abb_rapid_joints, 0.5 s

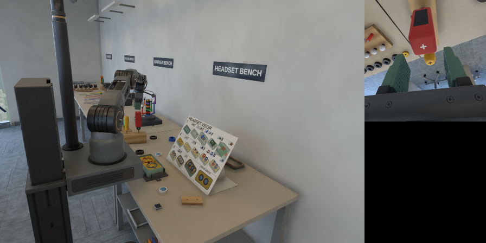R joints -57 59 43 7 81 71, 380 526 263, -11 3 -99, -26 -96 0, 54. Torso joints 585. Base. Camera -114 -869 610, 50 81 -29, 86 -51 5
MoveAbsJ [-56.7,58.6,43.1,6.6,80.5,70.8], vmax, fine, tool0;
g_MoveTo 53.8;
Set_torso [585.4];
Set_base [0.0,0.0,0.0];

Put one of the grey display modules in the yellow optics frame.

MoveAbsJ [-56.8,58.5,43.3,6.5,80.4,70.9], vmax, fine, tool0;
Set_base [-58.8,0.0,0.0];
